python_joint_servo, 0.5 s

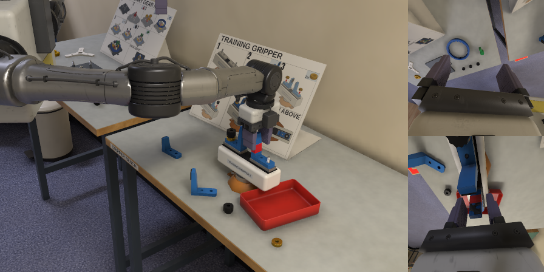R joints 95 24 -106 71 -81 79 -79, 640 -151 151, 0 -1 -100, 83 56 0, 40. L joints -8 112 17 113 113 -89 28, 392 453 341, 0 0 -100, 0 -100 0, 94. Torso joints 355. Base. Camera 432 -1179 745, 6 87 -49, 100 -6 2
right.servo_j([1.658, 0.414, -1.850, 1.238, -1.415, 1.373, -1.372])
right.gripper.move(0.040)
left.servo_j([-0.139, 1.951, 0.303, 1.971, 1.976, -1.559, 0.483])
left.gripper.move(0.094)
torso.move(0.355)
base.move(0.000, 0.000, 0.000)

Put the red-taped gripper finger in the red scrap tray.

right.servo_j([1.651, 0.413, -1.852, 1.236, -1.419, 1.367, -1.380])
right.gripper.move(0.010)
